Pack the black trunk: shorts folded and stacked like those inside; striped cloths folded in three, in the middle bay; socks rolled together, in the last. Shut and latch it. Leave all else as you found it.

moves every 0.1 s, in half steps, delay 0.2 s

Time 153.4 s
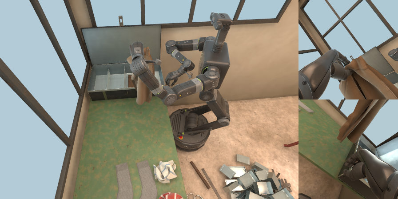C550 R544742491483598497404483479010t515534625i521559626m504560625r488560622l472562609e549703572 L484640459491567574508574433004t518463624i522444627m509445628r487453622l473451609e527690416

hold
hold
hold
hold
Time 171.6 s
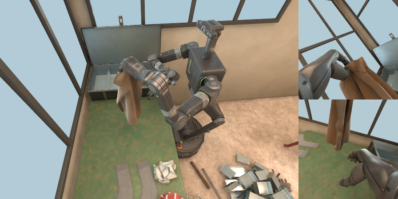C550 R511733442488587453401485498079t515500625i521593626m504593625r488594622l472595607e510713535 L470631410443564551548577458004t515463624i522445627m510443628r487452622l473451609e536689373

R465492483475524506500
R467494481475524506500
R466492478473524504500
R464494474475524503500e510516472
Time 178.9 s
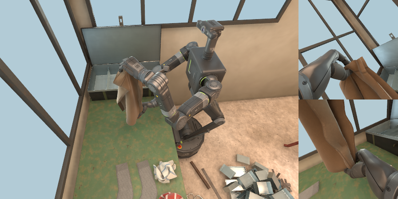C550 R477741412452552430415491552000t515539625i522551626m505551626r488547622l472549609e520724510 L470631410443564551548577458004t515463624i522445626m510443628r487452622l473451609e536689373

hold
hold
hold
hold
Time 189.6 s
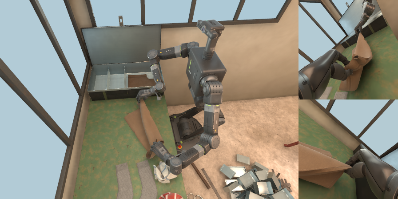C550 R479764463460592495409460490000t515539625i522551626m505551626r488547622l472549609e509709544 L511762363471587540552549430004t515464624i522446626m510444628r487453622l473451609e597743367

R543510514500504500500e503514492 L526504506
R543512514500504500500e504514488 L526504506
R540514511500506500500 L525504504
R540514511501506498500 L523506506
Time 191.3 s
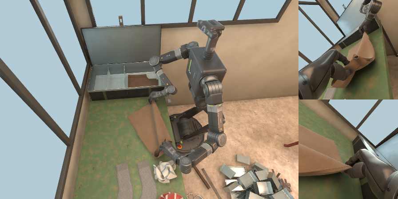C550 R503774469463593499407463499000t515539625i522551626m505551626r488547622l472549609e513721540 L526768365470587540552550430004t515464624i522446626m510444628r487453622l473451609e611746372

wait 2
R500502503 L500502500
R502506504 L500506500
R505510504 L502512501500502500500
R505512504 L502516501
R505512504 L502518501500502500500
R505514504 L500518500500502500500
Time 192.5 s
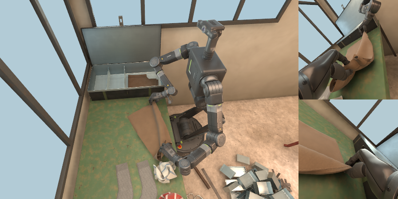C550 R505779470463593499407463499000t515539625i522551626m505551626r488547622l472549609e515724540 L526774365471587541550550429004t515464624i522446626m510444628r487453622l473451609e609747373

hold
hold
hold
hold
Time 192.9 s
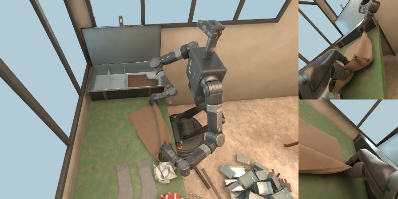C550 R505781470463593499407463499000t515539625i522551626m505551626r488547622l472549609e515725540 L526776365471587541550550429004t515464624i522446626m510444628r487453622l473451609e608748373

R500500503t505535481i496479490m499491494r499503500l499502501 L502498501
R502498504t502512494i499502500m498506499r499511501l497511502
R503496502t500483500i499521500m499521500r498530502l499527501
R505492504t500472500i500526499m501523500r499528500l501528500 L499498502
R505492504t500470501i498523498m501518500r501519499
R505492504t500486500i499512499m500512500r502508498l502509499
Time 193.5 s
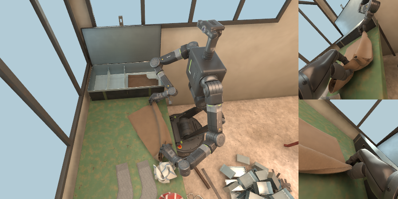C550 R506780470463593500407463499005t515539623i522558627m503559625r486561623l470562611e515725540 L527776365471587541550550429004t515464624i522446626m510444628r487453622l473451609e609748373

R505492504t500497500
R505492504m500503500e495494493
R505492504
R505492504
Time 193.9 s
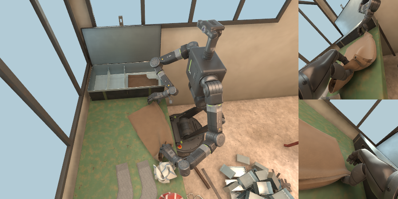C550 R507779470463593499407463499053t515512624i521581625m504580625r488581622l472582610e515725541 L527776365471587541550550429004t515464624i522446626m510444628r487453622l473451609e609748373

R505492504
R505492504
R505494504
R503496502
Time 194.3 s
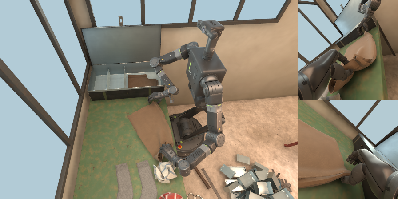C550 R508778471463593499407463499053t515513625i521581625m504580625r488581622l473583610e514724540 L526776365471587541550550429004t515464624i522446626m510444628r487453622l473451609e609748373

hold
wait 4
R500498500
hold
hold
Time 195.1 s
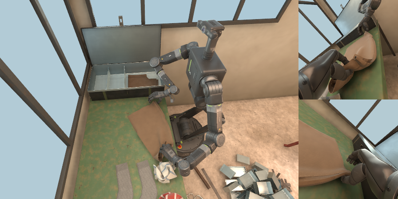C550 R509777471463593499407463499053t515513625i521581625m504580625r488581622l473583610e514724540 L527776365471587541550550429004t515464624i522446626m510444628r487453622l473451609e609748373

R499500502
hold
R506500505
R521498509500496500500
R534498512500490500500
R543496514499484502500e512516517
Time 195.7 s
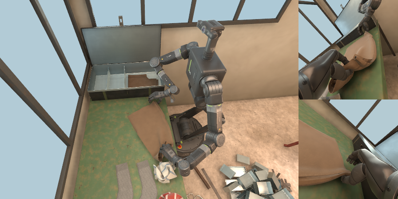C550 R509777471463593499407463498053t515513625i521581625m504580625r488581622l473583610e515724540 L526776365471587541550550429004t515464624i522446626m510444628r487453622l473451609e609748373

R540488511501480498500e508510525
R529476505502476491500
R516458500503472487500
R509446495503470487500
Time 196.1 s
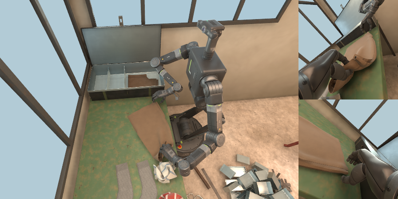C550 R518775473464593495408464487053t515513625i521581625m504580625r488581622l473583610e516726544 L527776365471587541550550429004t515464624i522446626m510444628r487453622l473451609e609748373

R505438494503472487500e477440525
R502440494503476490500e478442521
R498442493502478494500e482446519
R498446493502478494500e487450520
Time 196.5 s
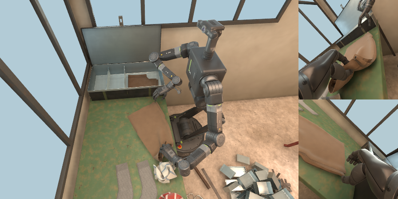C550 R520765472474596491409473468053t515513625i521581625m504580625r488581622l473583610e513717549 L527776365471587541550550429004t515464624i522446626m510444628r487453622l473451609e609748373

R493446492502480494500e488446518
R491446493504480495500
R486446492502480497500
R486444492501478496500
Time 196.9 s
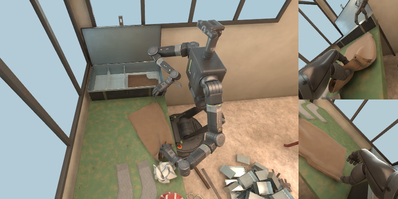C550 R519754470479597489414477455053t515513625i521581625m504580625r488581622l473583610e509706553 L527776365471587541550550429004t515464624i522446626m510444628r487453622l473451609e609748373

R483444492502480494500
R480444489502480494500e500442523
R479450488502482497500
R482460491500484497500
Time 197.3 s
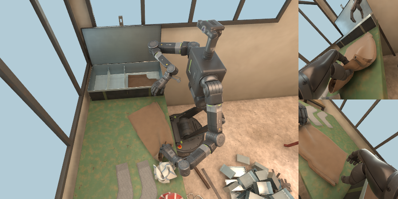C550 R517743468484598489421481442053t515513625i521581625m504580625r488581622l473583610e509696559 L527776365471587541550550429004t515464624i522446626m510444628r487453622l473451609e609748373

R488476496500490497500
R494488501
hold
R499498502
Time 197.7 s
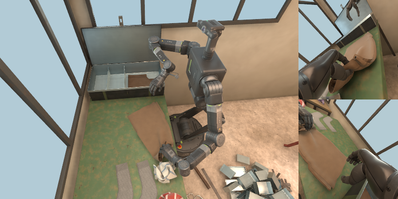C550 R514736466487598488427483434053t515513625i521581625m504580625r488581622l473583610e509688562 L526776365471587541550550429004t515464624i522446626m510444628r487453622l473451609e609748373

hold
L499496502498502499500
L496482505
L495466509497502498500
L490450515494502498500
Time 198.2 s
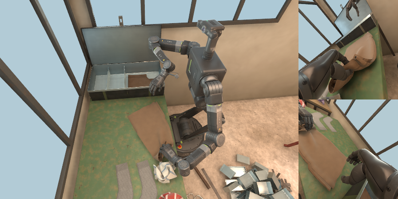C550 R514736466487598488426482435053t515513625i521581625m504580625r488581622l473583610e509688562 L526776365472587541549549428004t515464624i522446626m510444628r487453622l473451609e608747373

L487440520494504498500
L483436525495504496500
L481440531494504495500
L480446535494504495500
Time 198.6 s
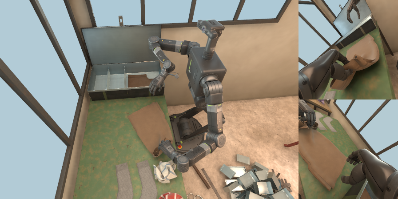C550 R514736466487598488426482435053t515513625i521581625m504580625r488581622l473583610e509688562 L524766368474589538549546426004t516464624i522446626m510444628r487453622l473451609e608746371

L477450538492504497500e488486483
L474454543492504497500e482486483
L469456549494504495500e476488486
L468456553494504495500
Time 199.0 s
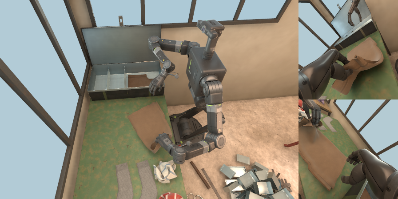C550 R513736466487598488426482435053t515513625i521581625m504580625r488581622l473583610e509688562 L520756374478591535548541422004t516464624i522446626m510444628r487453622l473451609e606743368

L465460557492504497500
L464464558492504497500
L464472561492504497500
L465480559494504498500
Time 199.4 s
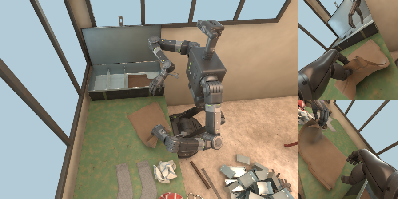C550 R513736466487598488426482435053t515513625i521581625m504580625r488581622l473583610e509688562 L513748385482594530547535419004t516464624i521446626m510444628r487453622l473451609e600741365

L465486559494504498500
L464492558492502497500
L464496561492502497500
L464500561492502497500
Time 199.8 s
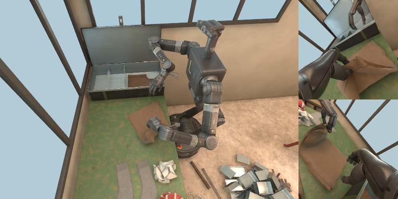C550 R513736466487598488426482435053t515513625i521581625m504580625r488581622l473583610e509688562 L506745397486595526545530416004t516464624i521446626m510445628r487453622l473451609e591739364

L464502561492502497500
L463502563492502497500
L463502563492502497500
L464504561492500497500
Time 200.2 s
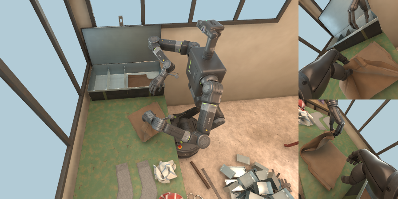C550 R513736466487598488426482435053t515513625i521581625m504580625r488581622l473583610e509688562 L498745409489597521545524414004t516464624i521446626m510445628r487453622l473451609e580739366

L464506561491500498500
L464506561491502498500
L465506559492502497500
L467510558492500497500
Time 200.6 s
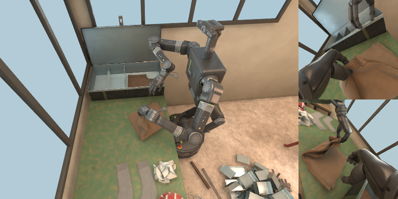C550 R513736466487598488426483435053t515513625i521581625m504580625r488581622l473583610e509688562 L491747420492598516545518412004t516464624i521446626m510445628r487453622l473451609e569740372

L466514555492498497500
L469518552492498497500
L470524553494498498500
L472530552494498498500
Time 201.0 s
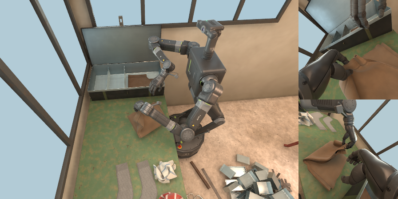C550 R513736466487598488426483435053t515513625i521581625m504580625r488581622l473583610e509688562 L483750431495599511545512412004t516464624i521446626m509445628r487453622l473451609e559740379

L470534550494498498500
L471540549493498499500
L473542547493498499500
L477534538496498499500
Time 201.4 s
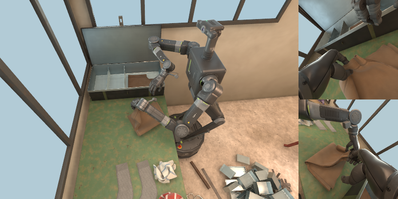C550 R513736466487598488426482435053t515513625i521581625m504580625r488581622l473583610e509688562 L477757442498600506547507412004t516464624i521447626m509445627r487453622l473451609e552740386

L483524528496498499500
L492512514
hold
hold
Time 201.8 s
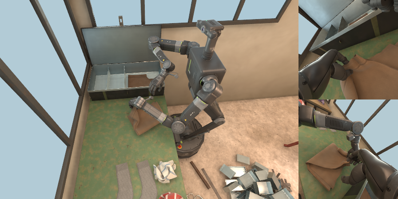C550 R513736466487598488426482435053t515513625i521581625m504580625r488581622l473583610e509688562 L473764448499600503548503412004t516464624i521447626m509445627r487453622l473451609e548741393

L503498500
hold
hold
hold
L501498498
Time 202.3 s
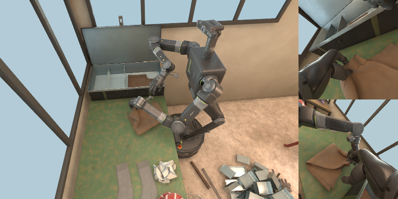C550 R513736466487598488426482435053t515513625i521581625m504580625r488581622l473583610e509688562 L472765449498600502548503412004t516464624i521447626m509445627r487453622l473451609e548742394

L502498497
hold
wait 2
L498500506
L493506512
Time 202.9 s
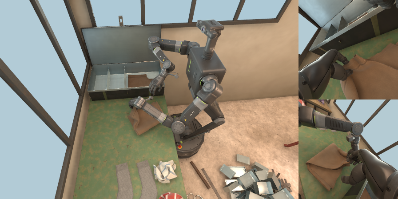C550 R513736466487598488426482435053t515513625i521581625m504580625r488581622l473583610e509688562 L473765448498600502548503412004t516464624i521447626m509445627r487453622l473451609e548742393

L489514520498500499500
L487518523
L486520524497500498500
L486522524496500499500
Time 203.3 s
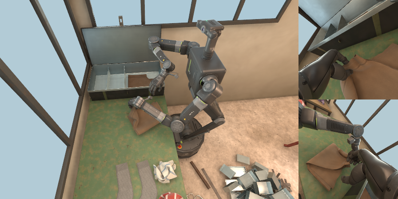C550 R513736466487598488426482435053t515513625i521581625m504580625r488581622l473583610e509688562 L471767451499600502548502412004t516464624i521447626m509445627r487453622l473451609e547742395

L486524524
L488526521
L488526518
L486526517
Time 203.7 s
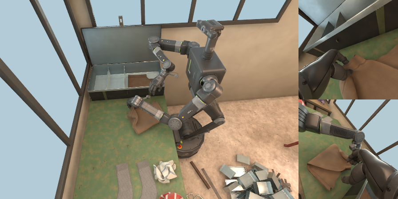C550 R513736466487598488426482435053t515513625i521581625m504580625r488581622l473583610e509688562 L468772455500600500548500412004t516464624i521447626m509445627r487453622l473451609e544741400

L490520515
L494514511
L499508504
L500502503
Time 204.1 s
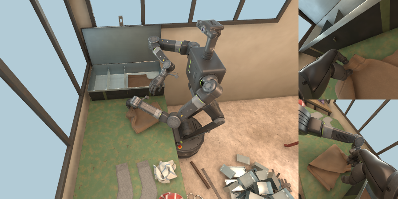C550 R513736466487598488426482435053t515513625i521581625m504580625r488581622l473583610e509688562 L465778458500600500548500412004t516464624i521447626m509445627r487453622l473451609e543742404

hold
hold
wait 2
Lt504462480i498522489m495515492r500499500
L500496503t502477490i499509496m495505496r499490502l497491502
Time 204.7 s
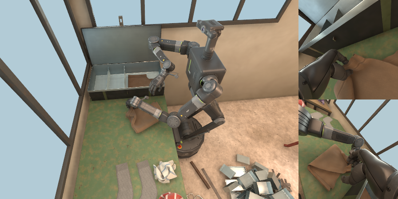C550 R513736466487598488426482435053t515513625i521581625m504580625r488581622l473583610e509688562 L465778459500600500548500412004t516464624i521447626m509445627r487453622l473451609e543742405

L499494504t500506500i500484501m498482500r498473502l496477503
L497492508t500527501i500474500m501468500r499466500l500465500
L497492508t499532500i499477499m501473498r501478499
L498492506t500523499i500481498r502490498l503486497
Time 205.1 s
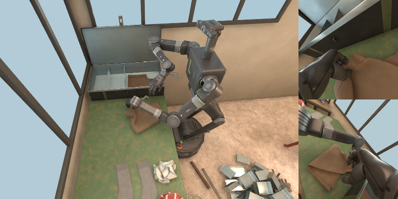C550 R513736466487598488426482435053t515513625i521581625m504580625r488581622l473583610e509688562 L464778459500600500548500412015t515466624i521437627m504435627r486434624l469434612e543742405

L499494504t500508499i500491499m500496499r501494499l502495498
L499494504t500501500i500496500
L499492504t500499500m500501500
L499490504m500501500
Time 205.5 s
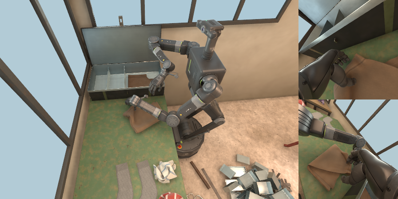C550 R513736466487598488426482435053t515513625i521581625m504580625r488581622l473583610e509688562 L463777461500600500548500412065t515493624i521414625m504414625r487416622l473413609e542741406

L498490506t500499500
L498492506
L496492505
L498490503
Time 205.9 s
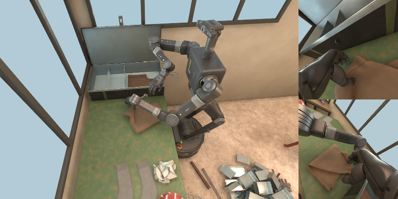C550 R513736466487598488426482435053t515513625i521581625m504580625r488581622l473583610e509688562 L463776462500600500548500412063t515492624i521414626m504414625r487414622l473412609e541740407

L499490504
L500490503
L500492503
L499494502
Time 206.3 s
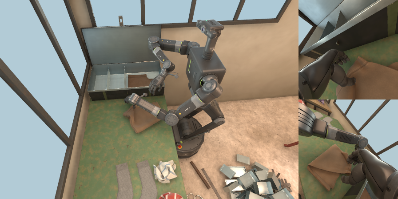C550 R513736466487598488426482435053t515513625i521581625m504580625r488581622l473583610e509688562 L462774463500600500548500412063t515492624i521414626m504414625r487414622l473412609e540740408

hold
hold
hold
L502480497
L503460492502498501500
